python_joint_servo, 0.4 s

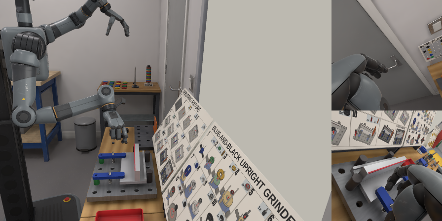R joints -14 16 -2 117 -23 -98 78, 387 -436 933, -3 -3 -100, 15 -99 2, 38, tips 17 7 119, 27 79 112, 6 44 75, -13 40 67. L joints 101 57 -54 96 -100 99 -121, 512 33 1384, 0 0 -100, -100 0 0, 96, tips 17 13 122, 29 -106 123, 6 -107 125, -18 -107 121. Torso joints 778. Base. Camera 159 -1385 1412, 41 85 -32, 91 -42 4
right.servo_j([-0.242, 0.283, -0.028, 2.035, -0.396, -1.716, 1.368])
right.gripper.move(0.038)
right.move_thumb(0.017, 0.007, 0.119)
right.move_index(0.027, 0.079, 0.112)
right.move_middle(0.006, 0.044, 0.075)
right.move_ring(-0.013, 0.040, 0.067)
left.servo_j([1.760, 0.994, -0.936, 1.680, -1.751, 1.726, -2.108])
left.gripper.move(0.096)
left.move_thumb(0.017, 0.013, 0.122)
left.move_index(0.029, -0.106, 0.123)
left.move_middle(0.006, -0.107, 0.125)
left.move_ring(-0.018, -0.107, 0.121)
torso.move(0.778)
base.move(0.000, 0.000, 0.000)

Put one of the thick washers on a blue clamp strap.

right.servo_j([-0.296, 0.405, -0.109, 2.075, -0.237, -1.449, 1.124])
right.gripper.move(0.019)
right.move_thumb(0.017, 0.021, 0.108)
right.move_index(0.026, 0.069, 0.109)
right.move_ring(-0.013, 0.040, 0.066)
